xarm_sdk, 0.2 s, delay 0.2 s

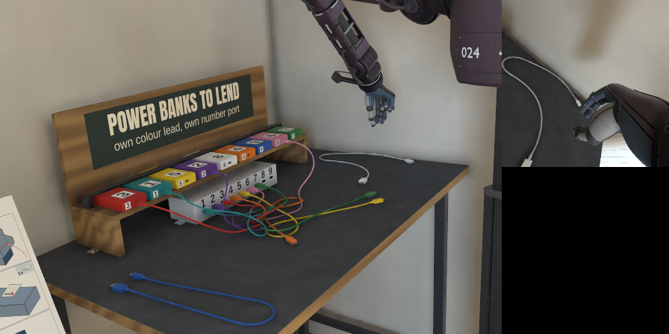R -149 -538 995, 0 0 -100, -94 -34 0, 22, tips 13 22 104, 20 56 105, 5 56 105, -8 34 56, -18 33 50. Base. Camera 851 537 1322, -47 -84 -29, -86 51 -9
arm.set_servo_cartesian([-148.7, -538.2, 994.8, -179.9, 0.1, -70.1])
arm.set_gripper_position(232)
arm.move_thumb(12.7, 21.8, 104.1)
arm.move_index(19.6, 56.4, 105.1)
arm.move_middle(5.3, 56.5, 104.9)
arm.move_ring(-8.2, 33.8, 55.8)
arm.move_little(-18.0, 32.8, 49.8)
base.move(0.0, 0.0, 0.0)

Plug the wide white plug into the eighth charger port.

arm.set_servo_cartesian([-138.8, -536.3, 979.2, -179.6, -0.1, -52.8])
arm.set_gripper_position(228)
arm.move_index(19.6, 55.6, 104.9)
arm.move_middle(5.2, 56.7, 104.7)
arm.move_ring(-8.3, 33.8, 56.0)
arm.move_little(-18.1, 32.8, 50.2)
base.move(0.0, -0.1, 0.0)
